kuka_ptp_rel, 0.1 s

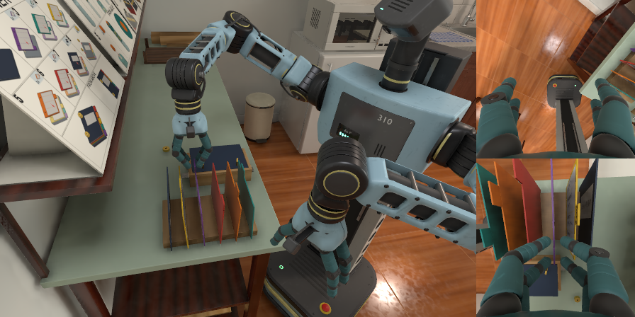R joints -43 128 47 97 -57 76 -117, 497 -258 978, 6 17 -98, 86 -51 -3, 13, tips 19 -14 131, 19 14 131, -19 15 131, -19 -15 131. L joints 99 30 -82 87 -83 103 -32, 500 114 982, 0 0 -100, 0 -100 0, 112, tips 19 66 131, 19 -66 131, -19 -66 131, -19 66 131. Torso joints 602. Base. Camera 816 231 1449, -55 -56 -62, -74 67 6

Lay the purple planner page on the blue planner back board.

R: PTP_REL {A1 -0.67, A2 -0.02, A3 -0.42, A4 0.74, A5 -0.53, A6 -1.26, A7 0.15}
